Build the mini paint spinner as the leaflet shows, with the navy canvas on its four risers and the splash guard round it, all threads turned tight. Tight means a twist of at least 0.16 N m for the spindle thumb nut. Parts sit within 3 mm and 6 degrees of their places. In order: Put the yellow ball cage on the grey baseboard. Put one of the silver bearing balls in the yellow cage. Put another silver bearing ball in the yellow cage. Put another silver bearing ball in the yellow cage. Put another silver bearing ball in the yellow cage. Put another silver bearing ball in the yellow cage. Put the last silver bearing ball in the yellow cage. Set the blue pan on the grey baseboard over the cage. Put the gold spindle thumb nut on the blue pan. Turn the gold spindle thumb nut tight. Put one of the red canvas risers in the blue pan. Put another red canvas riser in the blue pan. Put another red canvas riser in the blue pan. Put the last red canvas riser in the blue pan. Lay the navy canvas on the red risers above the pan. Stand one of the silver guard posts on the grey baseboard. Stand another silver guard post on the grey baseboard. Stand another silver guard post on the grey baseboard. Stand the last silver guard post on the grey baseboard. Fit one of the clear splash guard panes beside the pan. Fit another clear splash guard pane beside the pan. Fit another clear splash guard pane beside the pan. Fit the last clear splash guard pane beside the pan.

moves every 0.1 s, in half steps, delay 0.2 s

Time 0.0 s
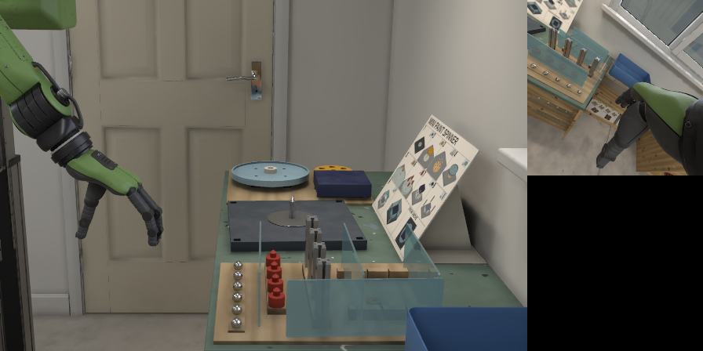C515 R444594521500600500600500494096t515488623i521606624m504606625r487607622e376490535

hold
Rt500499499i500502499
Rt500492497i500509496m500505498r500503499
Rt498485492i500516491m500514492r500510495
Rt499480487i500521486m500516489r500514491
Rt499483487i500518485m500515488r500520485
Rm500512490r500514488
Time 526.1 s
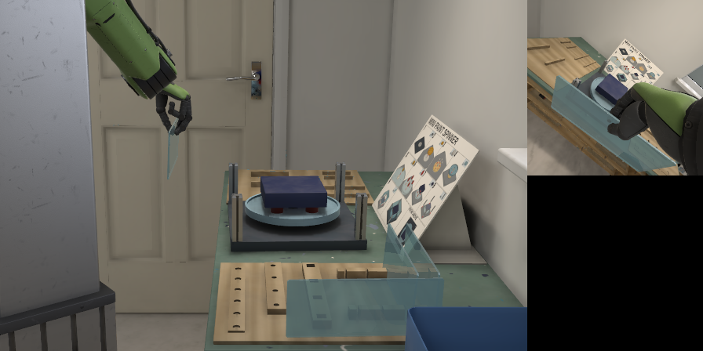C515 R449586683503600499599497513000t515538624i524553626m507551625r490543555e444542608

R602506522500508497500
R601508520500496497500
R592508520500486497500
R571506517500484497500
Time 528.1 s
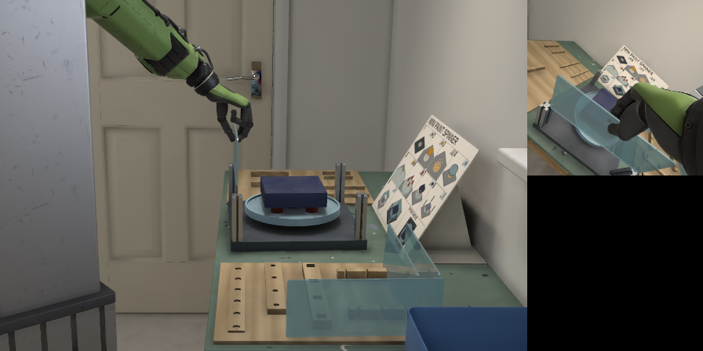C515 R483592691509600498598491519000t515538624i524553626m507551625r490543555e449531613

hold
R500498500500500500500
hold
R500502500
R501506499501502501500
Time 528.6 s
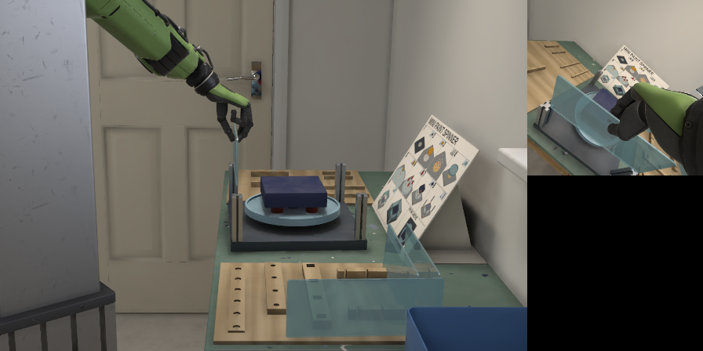C515 R483592691509600498598491519000t515538624i524553626m507551625r490543555e449531613

R501508499
R500508500501500501500
R500506500
R501506499501500501500t498510497
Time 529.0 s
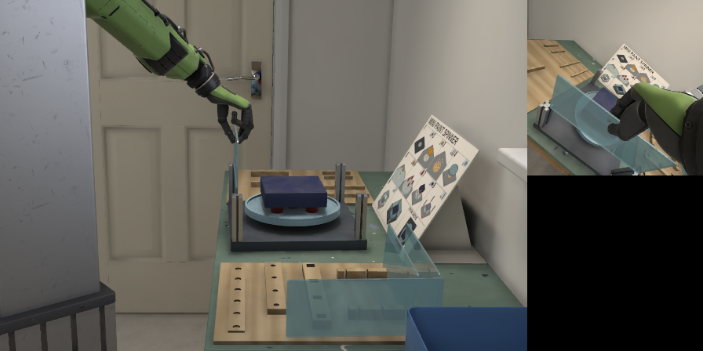C515 R484593691508600499598492519000t515538624i524553626m507551625r490543555e449531613

R501504501
R501502504501500504500
R501500504
R501502501
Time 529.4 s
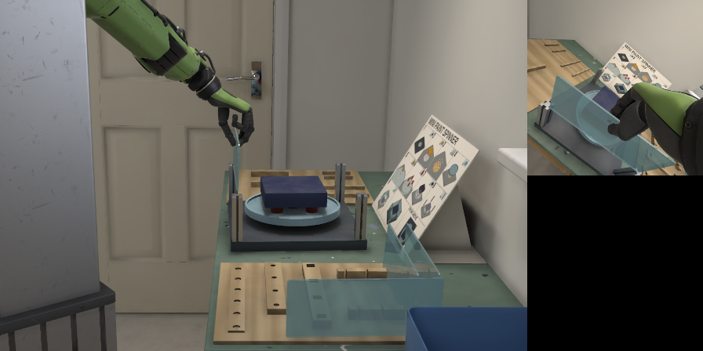C515 R484595691507600499598493519000t515537624i524553626m507551625r490543555e448531614

R501506499
R500510497501500501500
R499514496
R496514496
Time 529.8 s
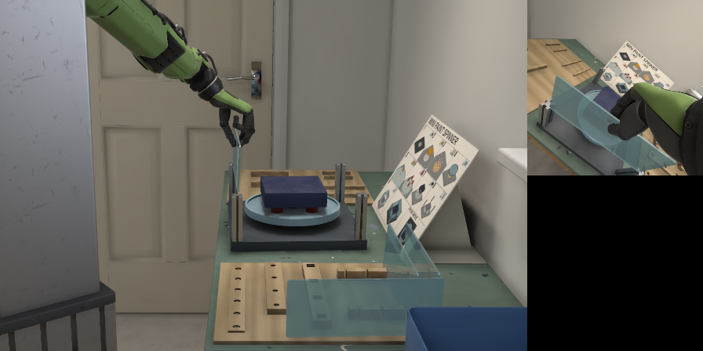C515 R484596692506600500598495519000t515537624i524553626m507551625r490543555e447530615

R498508494
hold
hold
R500498500
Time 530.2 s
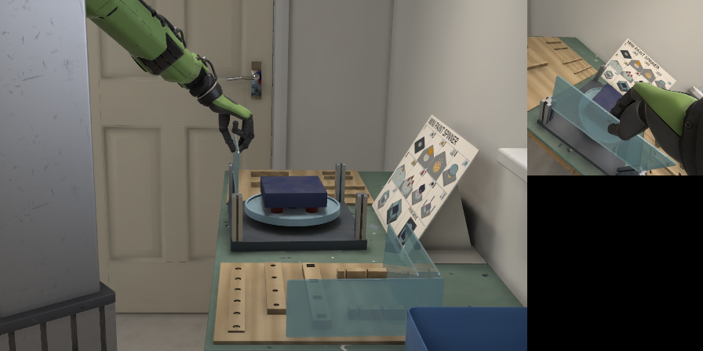C515 R484599691505600500598495519000t515537624i524553626m507551625r490543555e447531614

hold
hold
hold
R499508499e500510500
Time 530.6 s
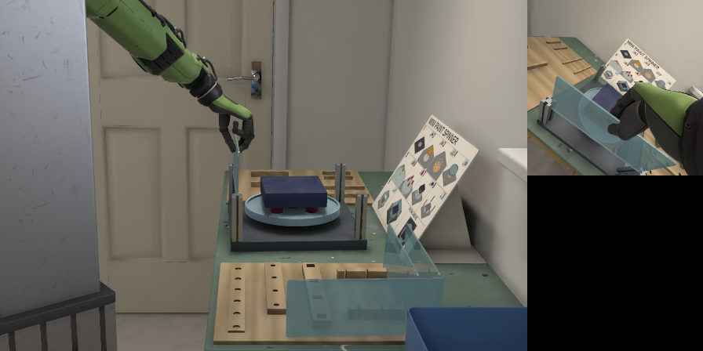C515 R484599691505600500598495519000t515537624i524553626m507551625r490543555e447531614

R499524499e500528500
R500542500e500540500
R499548501e500546500
R499548501e500546500
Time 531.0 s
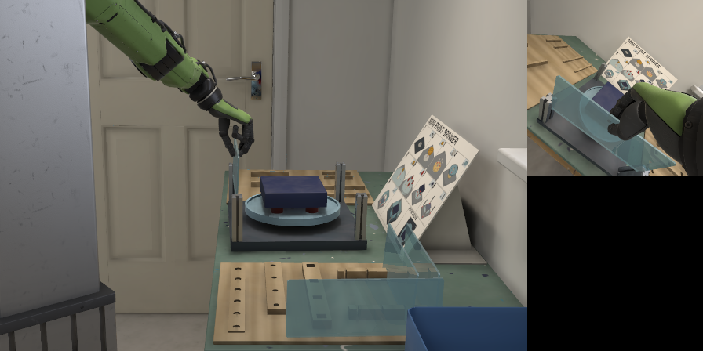C515 R484601690505600500598495519000t515537624i524553626m507551625r490543555e447533614

R499540501e500544500
R500526500e503534500
hold
hold
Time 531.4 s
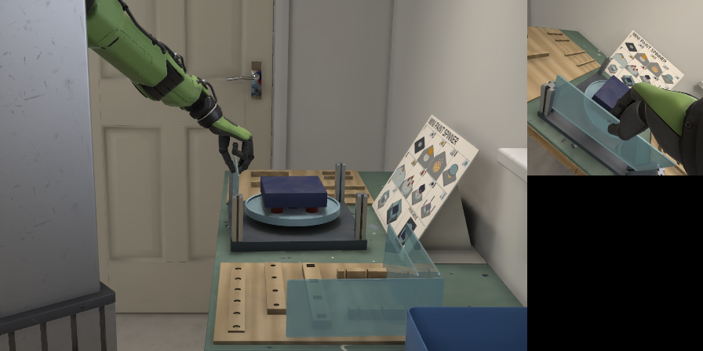C515 R484612691505600500598495519000t515537624i524553626m507551625r490543555e446543614

hold
hold
hold
R500502500
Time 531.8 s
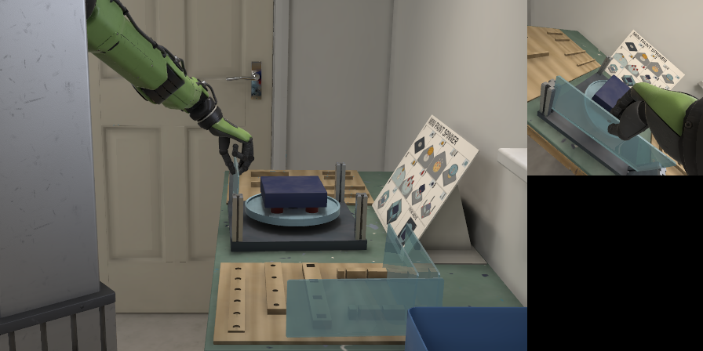C515 R484613691505600500598495519000t515537624i524553626m507551625r490543555e447545614

R500512500e500514500
R499528499e500530500
R500538500e500540500
R500536500e500540500
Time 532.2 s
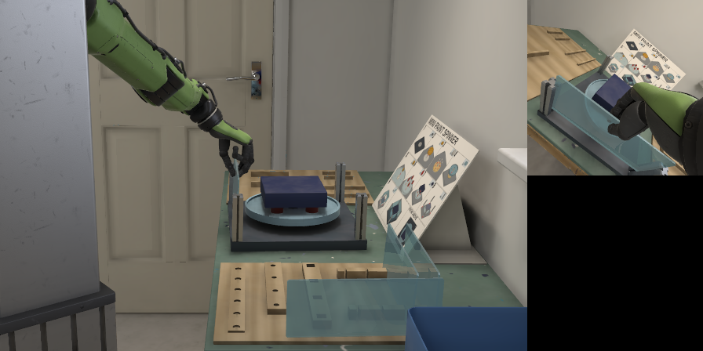C515 R484615691505600500598495519000t515537624i524553626m507551625r490543555e447546614

R499526501e500530500
R500510500
hold
hold
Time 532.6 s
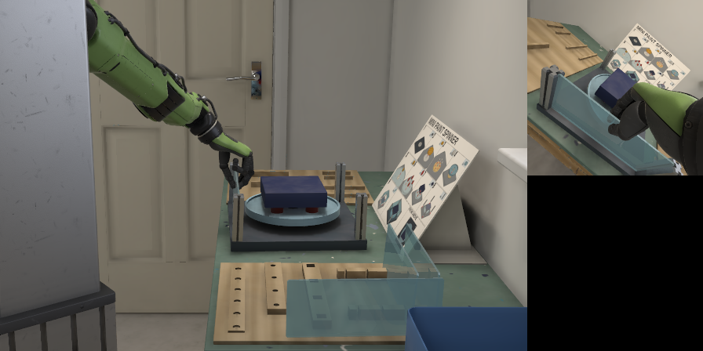C515 R484622690505600500598495519000t514537624i524553626m507551625r490543555e447554614

hold
hold
Rt500507498i500498499m499496498
Rt500502500i500499500m500499500
Rt500499500i500501500m500501500
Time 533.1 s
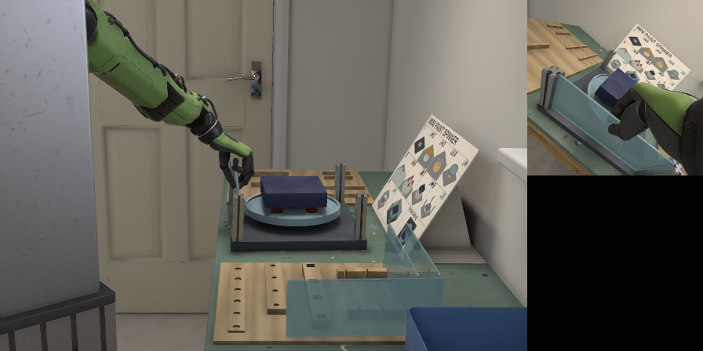C515 R484622690505600500598495519000t514537624i524553626m507551625r490543555e447554614

Rt500498500i500503500m500502500
Rt500497500i500504500m500504500
Rt501495500i500507500m500507500r500499501
Rt501490500i500511500m500513500r500498505
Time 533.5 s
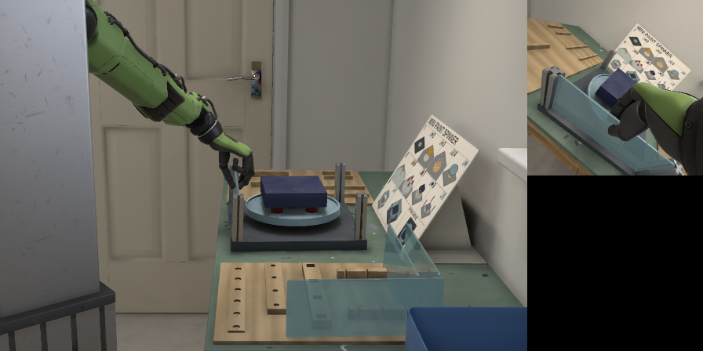C515 R484622691505600500598495519004t513535624i524555626m506553625r490543555e447554614

Rr500498507
Rt501496500i500505500r500498508
Rt501501500
Rr500499503
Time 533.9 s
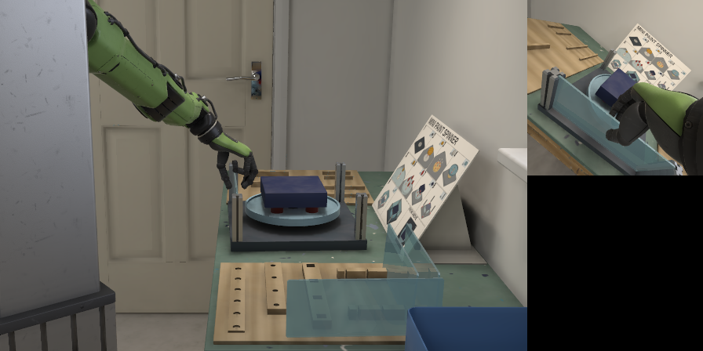C515 R484622691505600500598495519025t514526624i524566626m506565625r490541561e447554614

Rr500500502
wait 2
R500482500500506500500
R500464500500514500500
R499444501500518500500
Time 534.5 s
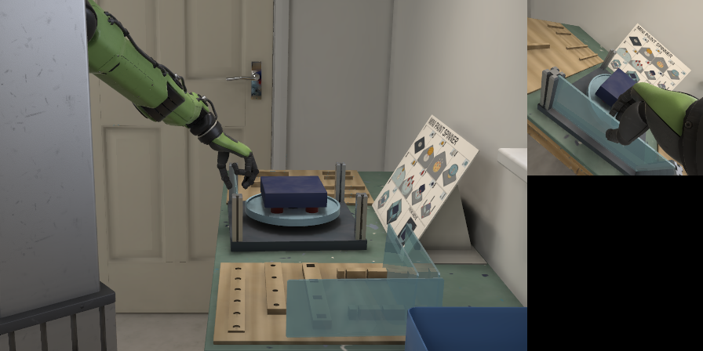C515 R484622691505600500598495519024t515528624i524566626m506566625r490540566e447554614

R497434500500520500500
R499442499500518500500
R500460497500512500500
R500478500
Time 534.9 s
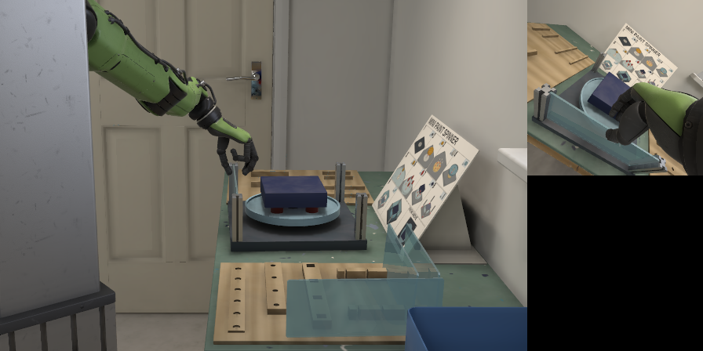C515 R484611691505600500600495506024t515528624i524566626m506566625r490540566e448551616

hold
hold
hold
B500500496
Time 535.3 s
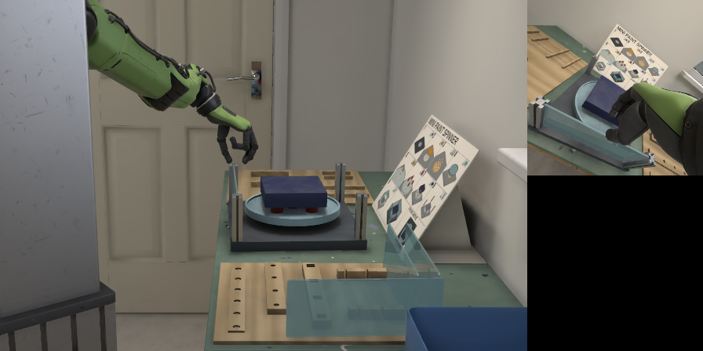C515 R484606691505600499600495501024t515528624i524566626m506566625r490540566e449549617

B500500483
R501500499 B500500464
R506500498500502500500 B500500448
B500500439
B500500438
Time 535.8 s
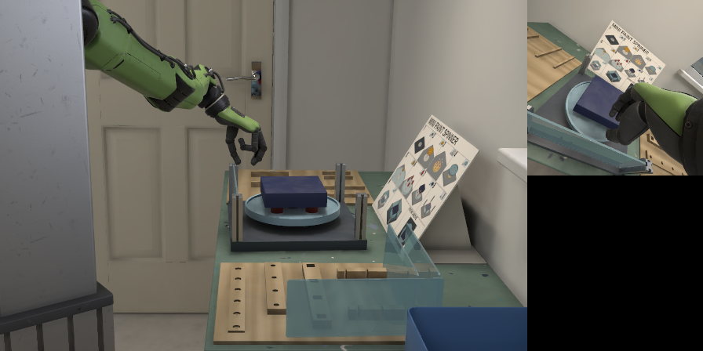C515 R492606686505600499600495496024t515528624i524566626m506566625r490540566e454549614

R500498500 B500500443
B500500454
R497500500 B500500470
R496500501 B501500488
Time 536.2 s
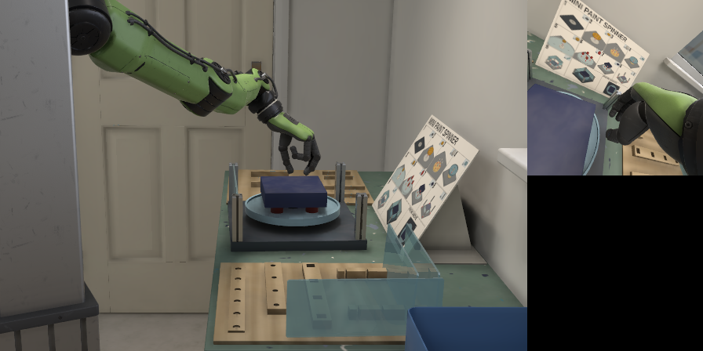C515 R521606668505600498598495479024t515528624i524566626m506566625r490540566e472549602

R494500502 B506500499
B515500502
B526500501
B535500500
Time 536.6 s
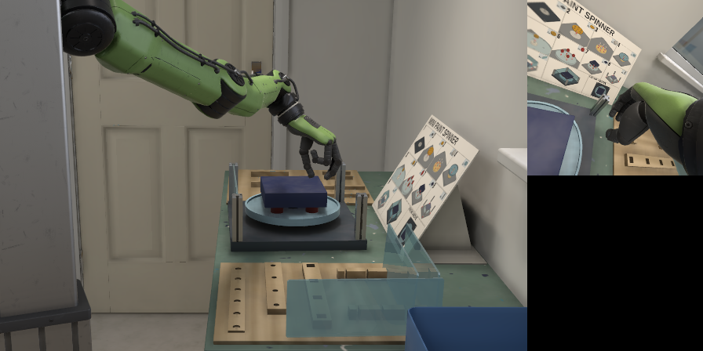C515 R532606659504600498596495472024t515528624i524566626m506566625r490540566e477549598

B544500500
B552500500
B558500500
B563500499
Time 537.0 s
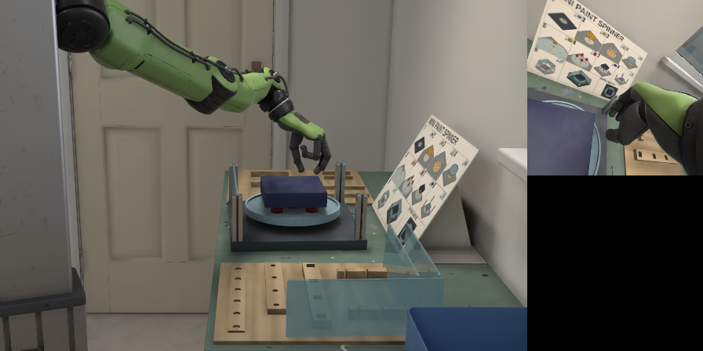C515 R526606673504600498596495472024t515528624i524566626m506566625r490540566e472549612

B566500499
B568500499
B568500500
B566500500
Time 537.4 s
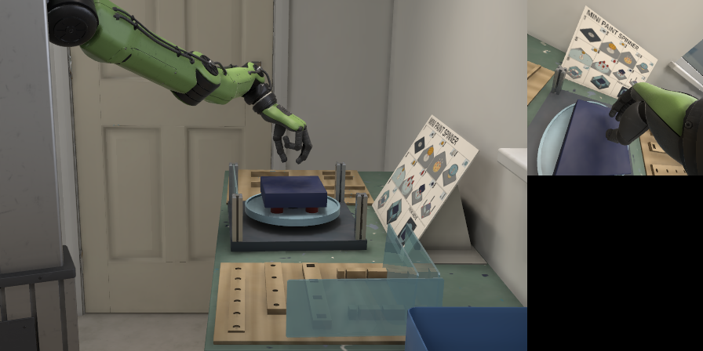C515 R518606694505600498596495472024t515528624i524566626m506566625r490540566e462549636

B564500500
B559500499
B554500499
B546500500
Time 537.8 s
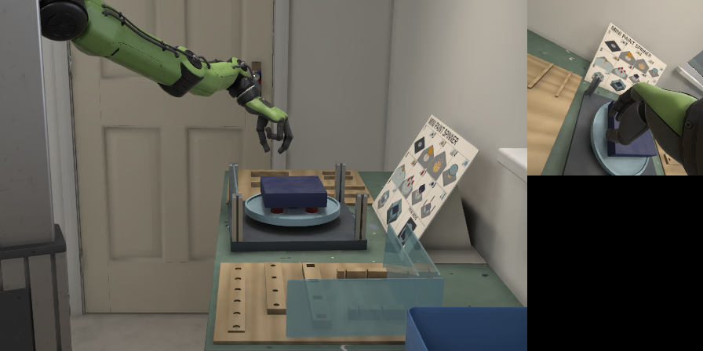C515 R507606721505600498596495472024t515528624i524566626m506566625r490540566e451549663

B537500500
B527500500
B518500500
hold
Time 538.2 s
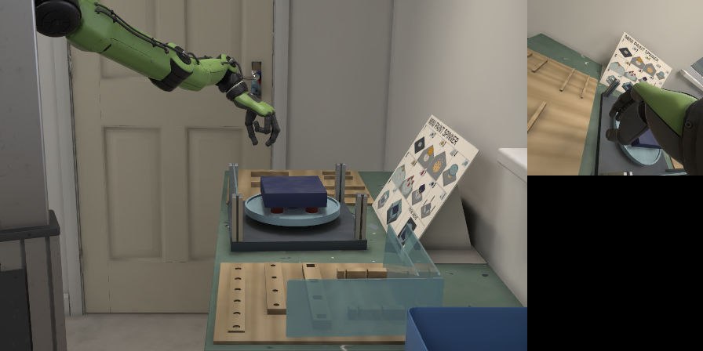C515 R498606743505600498596495472024t515528624i524566626m506566625r490540566e444549682

B501500496
B499500489
B500500479
B500500470
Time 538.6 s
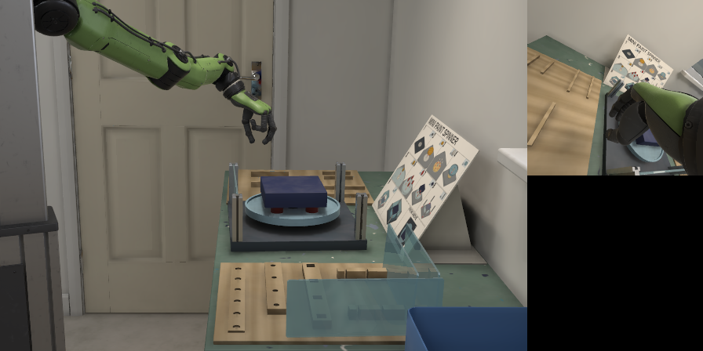C515 R496606747505600498596495472024t515528624i524566626m506566625r490540566e442549686

R501500501 B500500463
R501500499 B500500455
B500500448
B500500441
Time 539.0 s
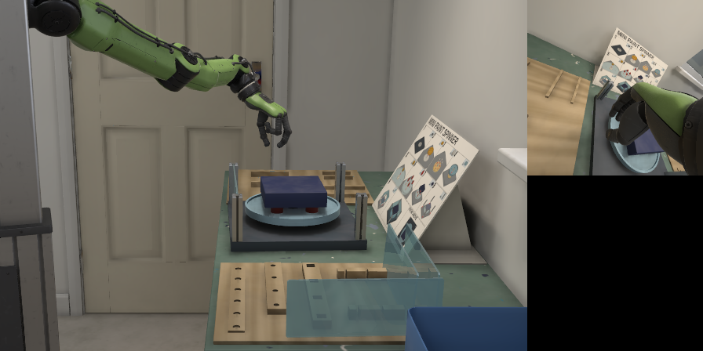C515 R509606735504600498593495464024t515528624i524566626m506566625r490540566e449549679

R501500499 B500500435
B500500430
B500500426
B500500422
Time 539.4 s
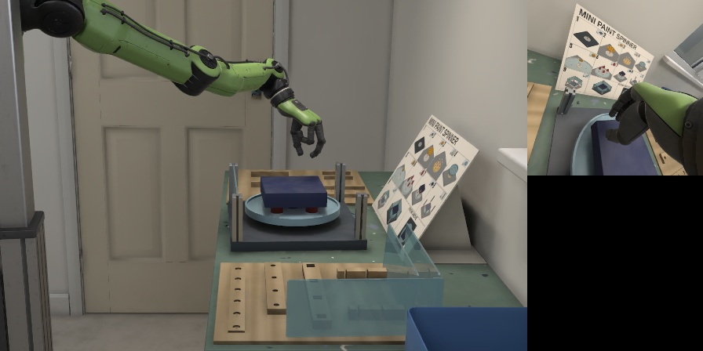C515 R531606707504600497585495448024t515528624i524566626m506566625r490540566e463549662

R500498497 B500500420
B500500418
B500500418
B500500418
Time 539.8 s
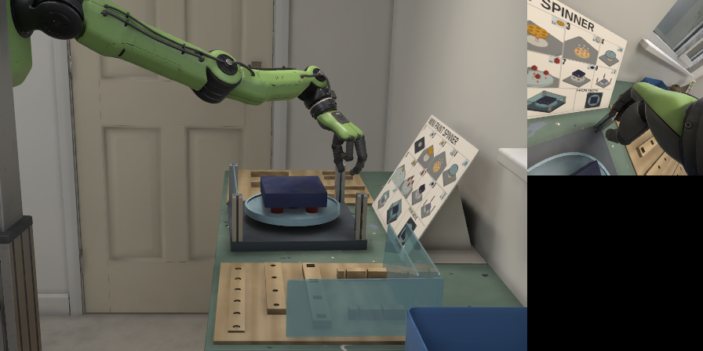C515 R553606664503600496571495430024t515528624i524566626m506566625r490540566e475549637

B500500418
B500500420
B500500424
B500500428
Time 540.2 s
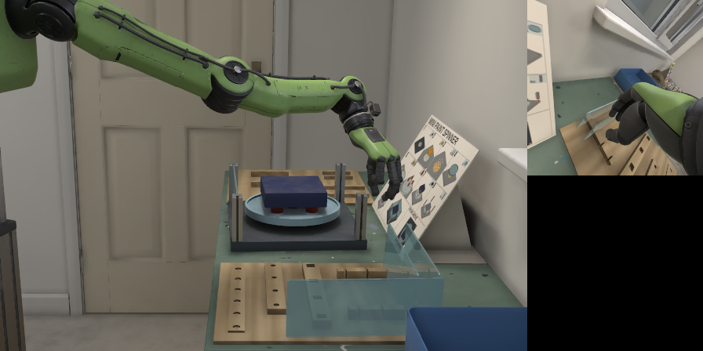C515 R564606615502600495552495415024t515528624i524566626m506566625r490540566e482549607

R499500501 B500500433
B500500438
B500500445
R500498503 B500500451
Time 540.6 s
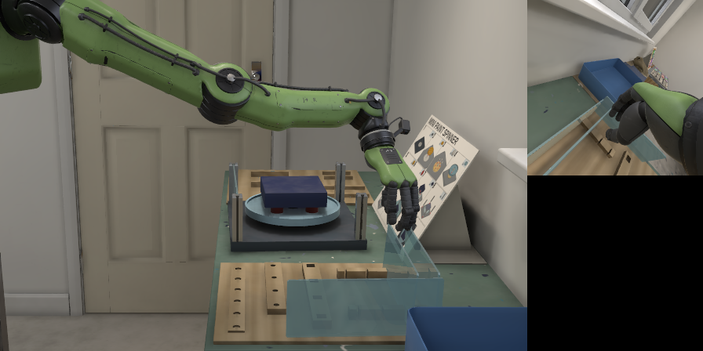C515 R563606569501600495532495405024t515528624i524566626m506566625r490540566e482549580

B500500459
B500500467
R498500504 B500500475
B500500484
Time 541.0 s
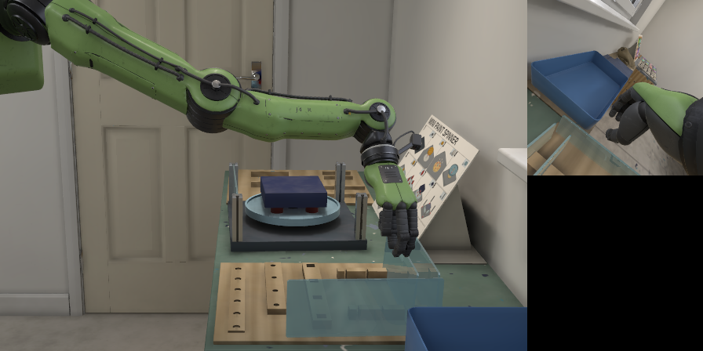C515 R557606540500600495517495402024t515528624i524566626m506566625r490540566e478549562

R498500504 B500500493
hold
hold
hold
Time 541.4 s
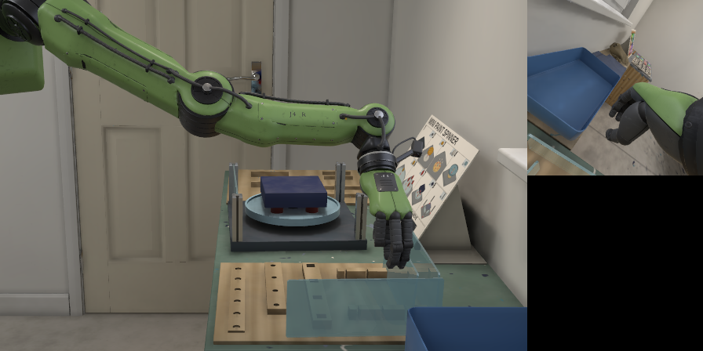C515 R553606530500600495512495401024t515528624i524566626m506566625r490540566e476549556

hold
hold
R500508500e500508500
R500520500e500522500
R500530500e500532500
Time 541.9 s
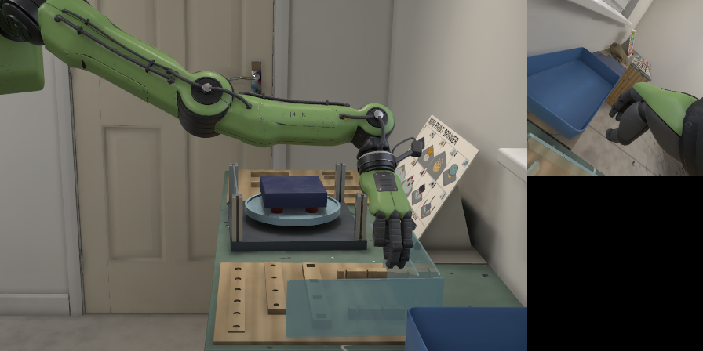C515 R553606530500600495512495401024t515528624i524566626m506566625r490540566e476549556

R501528501e500530500
R500516500
hold
hold
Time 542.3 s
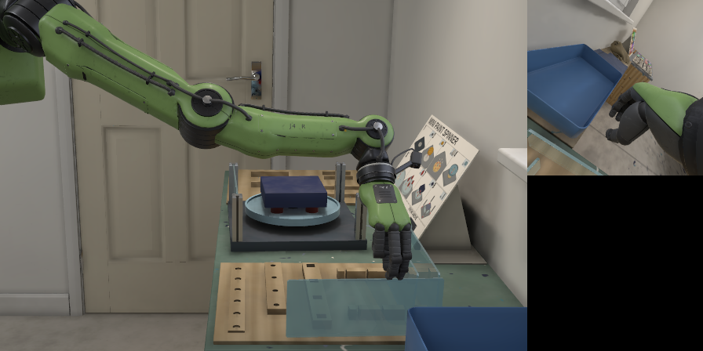C515 R553612530500600495512495401024t515528624i524566626m506566625r490540566e476555556

hold
hold
R494498514500506500500
R487494530503514500500
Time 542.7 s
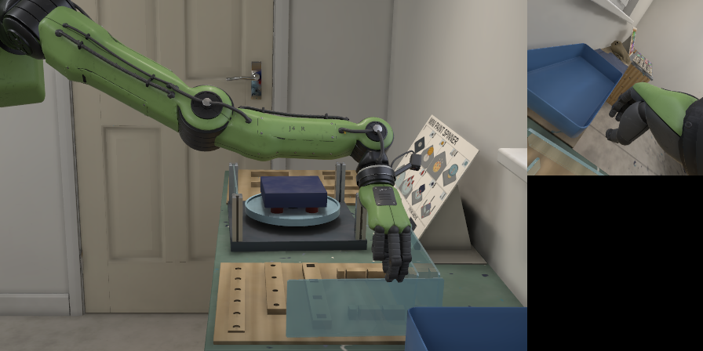C515 R553612530500600495512495401024t515528624i524566626m506566625r490540566e476555556

R479494546503522500500
R474498555504526499500
R474508552504522502500
R478516544504516502500
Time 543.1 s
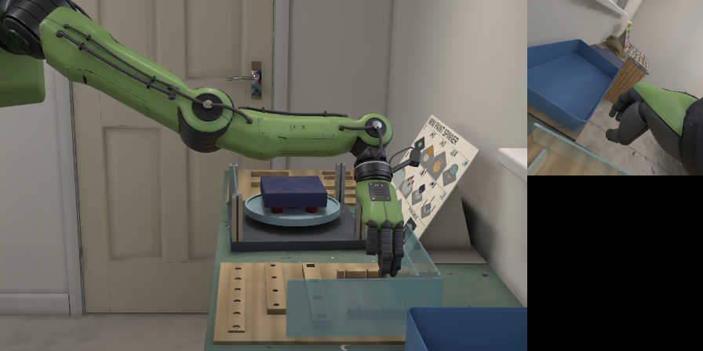C515 R552611534500600496505496400024t515528624i524566626m506566625r490540566e476556558

R486524529
R492528518
R495518507
hold
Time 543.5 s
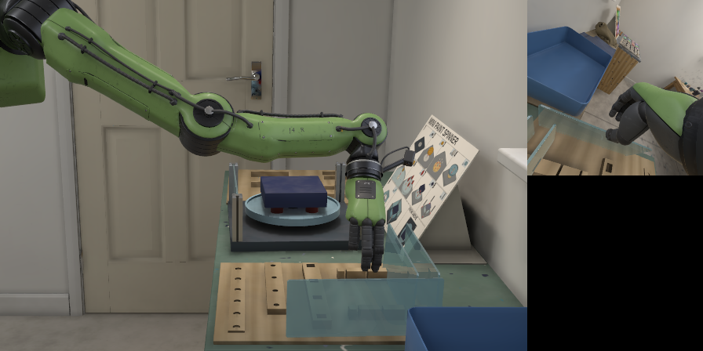C515 R546614545499600499491499400024t515528624i524566626m506566625r490540566e475559562

hold
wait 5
R501500499
hold
hold
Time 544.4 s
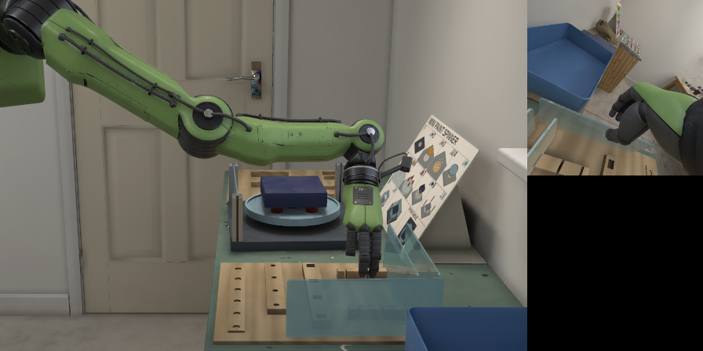C515 R546617546499600499491499400024t515528624i524566626m506566625r490540566e475560563

hold
R499502501499496501500
R499506501497490500500
R499508501496486498500
R500512500497486500500
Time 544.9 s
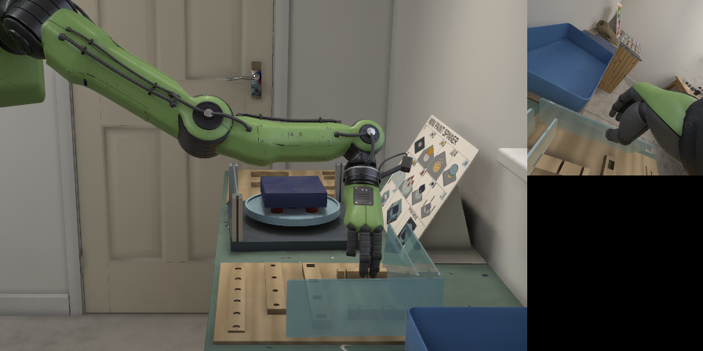C515 R546617546499600499492499400024t515528624i524566626m506566625r490540566e475560562

R500524500
R500536500503496500500
R500536500
R500528500501498499500
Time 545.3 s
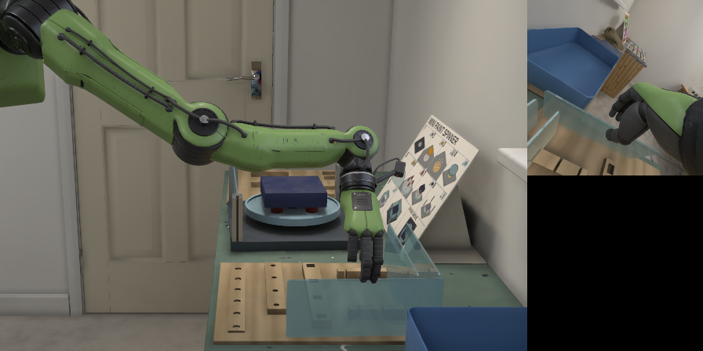C515 R546620546499600497501497400024t515528624i524566626m506566625r490540566e473563561

R500516500501500499500
R500506500
hold
hold
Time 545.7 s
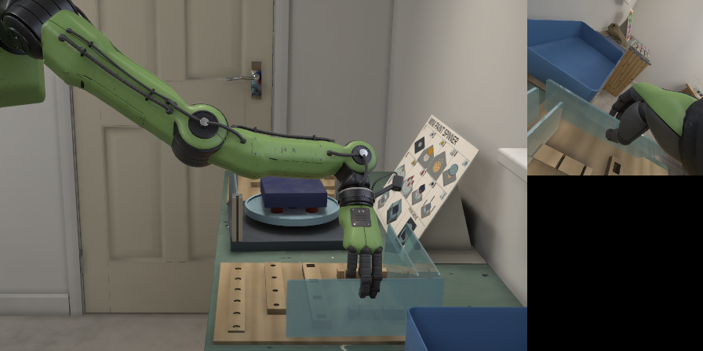C515 R546626546500600499502499400024t515528624i524566626m506566625r490540566e472564563

Rt500505500i500494500m500495500
hold
Ri500494500m500495500
Rt500504500i500494500m500495500
Rt500504500i500494500m500495500
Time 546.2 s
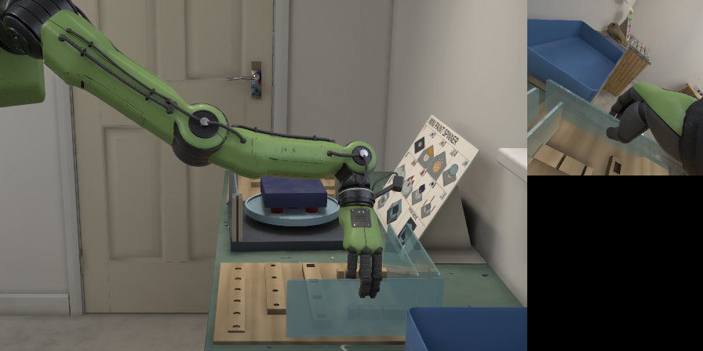C515 R546627546500600499502499400015t515532624i524561626m506562625r490540566e473564563

Rt500504500i500494500m500495500
Rt500504500i500494500m500494500
Rt500504500m500494500
Rt500504500m500495500
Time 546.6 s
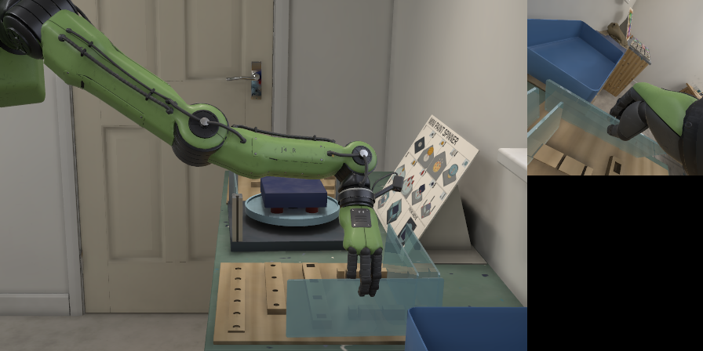C515 R546627546500600499502499400004t515536624i524554626m506556626r490540566e472564563

Rt500504499i499497499m500499499
Rt501509497i498495498m499498498r500500498
Rt501512495i498494497m499496496r500500497
hold
Rt501512496i499492497m500494497r500500497
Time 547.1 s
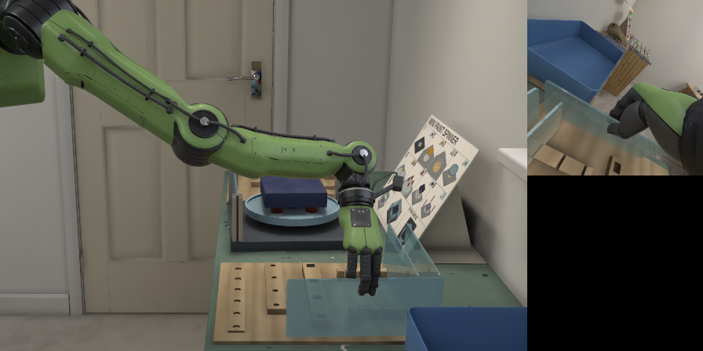C515 R546627546500600499502499400001t515537625i524552626m506554626r490540566e473564563

Rm500494498r500500497
hold
Rr500500497
R500496500
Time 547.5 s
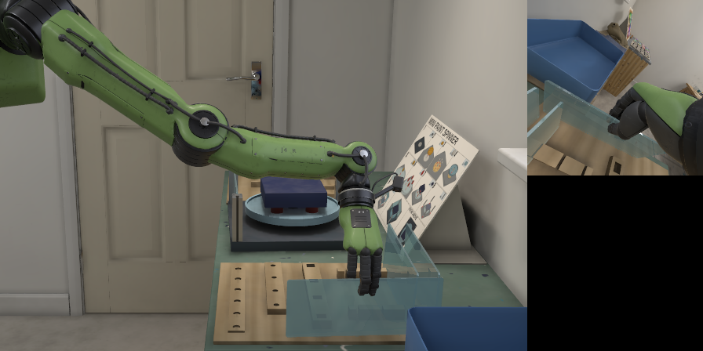C515 R546627546500600499502499400000t515538624i525552626m506553625r490540562e472564563

R500486500e500488500
R500474500r500501498e500474500
R499460501e500462500
R499450501e501456499
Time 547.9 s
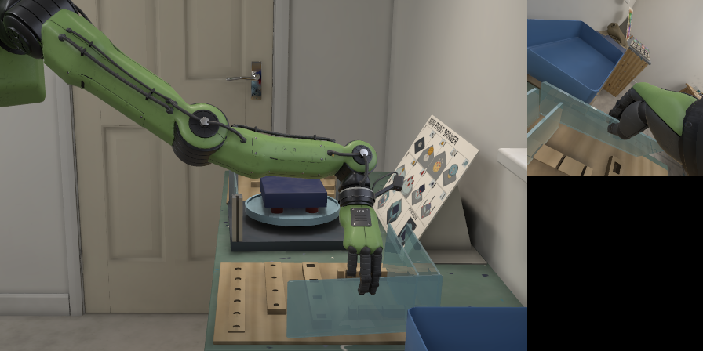C515 R546626546500600499502499400000t515537624i525551626m507553625r490540559e472563563

R499444501r500501499e500454497
R500446500e500454497
R499452499e501456499
R499452499t502513496r500501499e500456500
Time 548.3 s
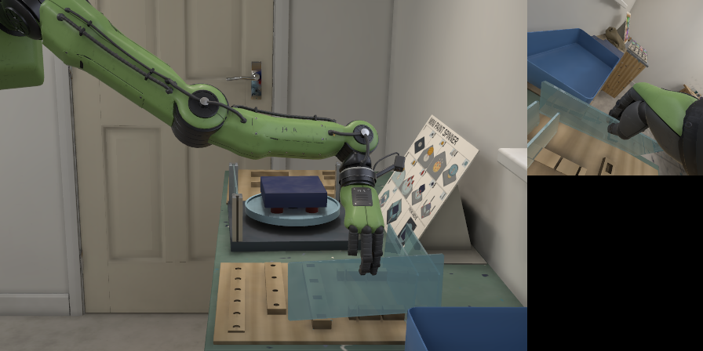C515 R546615546500600499502499400000t515537624i525551626m507553626r490542557e473554562

R499454501e500456500
R499454501e500456500
R499454501e500456500
R500452500e500454500
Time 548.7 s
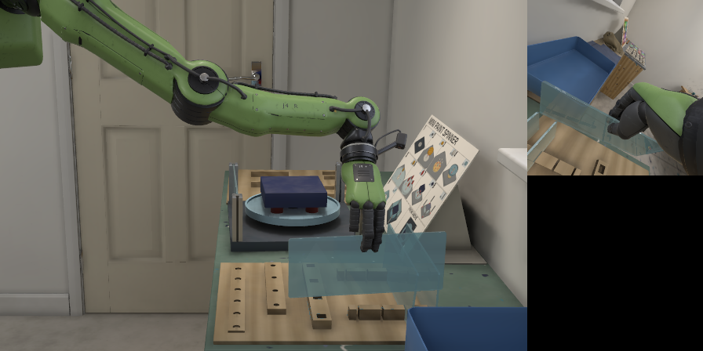C515 R546605546500600499502499400000t515538624i525551626m507553626r490543556e473544562

R500452500e500454500
R499454499e500456500
R497460500e500456500
R499470501e500464503
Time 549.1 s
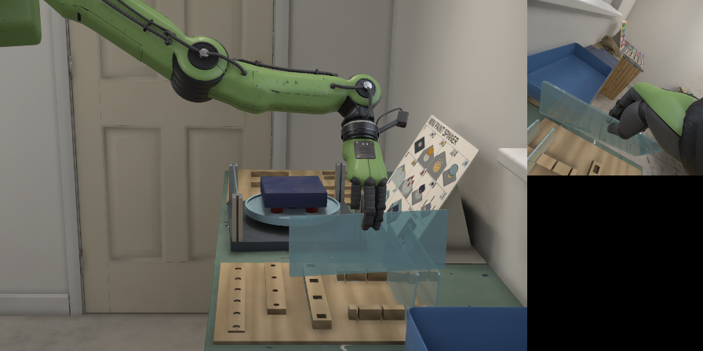C515 R546595546500600499502499400000t515538624i525551626m507553626r490543556e473534562

R499484501e500480503
hold
hold
hold
